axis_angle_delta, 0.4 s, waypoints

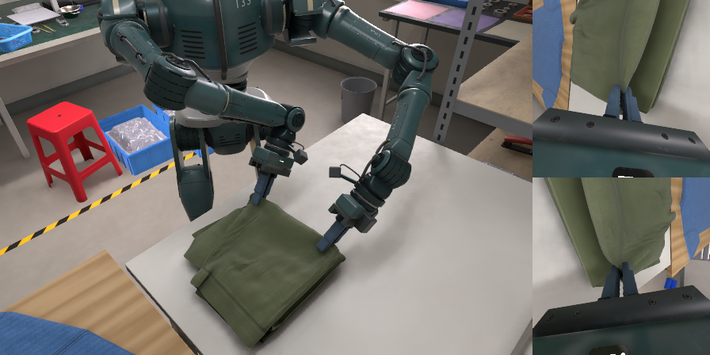R 360 33 873, 44 -47 -76, 43 -64 64, 7. L 533 144 872, 14 -65 -75, -41 65 -64, 7. Base. Camera 1069 -60 1525, -76 12 -63, 19 98 -4

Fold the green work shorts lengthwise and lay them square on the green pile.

right position: -0.7 1.1 -1.3; rotation: 0.91 -0.35 0.24 0.1; gripper: 0.7
left position: -0.7 1.1 -1.4; rotation: 0.68 0.64 -0.36 0.1; gripper: 0.6
base: 0.0 0.0 0.0
